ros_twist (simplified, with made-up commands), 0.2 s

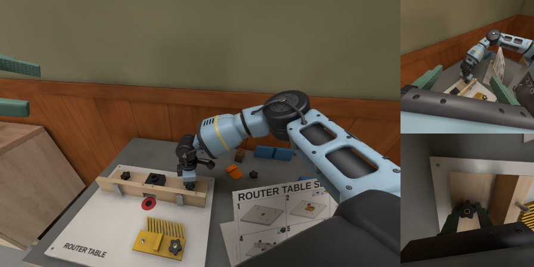R 483 -124 55, 0 0 -100, -97 24 0, 38. L 401 140 526, 25 -88 -40, -96 -17 -21, 110. Base. Camera 103 -30 594, 77 -28 -57, -34 -94 0

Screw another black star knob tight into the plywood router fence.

right_twist: {linear: {x: 0.000, y: 0.000, z: 0.000}, angular: {x: 0.03, y: -0.01, z: 1.62}}
right_gripper: {position: 0.053}
left_twist: {linear: {x: 0.000, y: 0.000, z: 0.000}, angular: {x: 0.00, y: 0.00, z: 0.00}}
left_gripper: {position: 0.110}
cmd_vel: {linear: {x: 0.000, y: 0.000}, angular: {z: 0.00}}
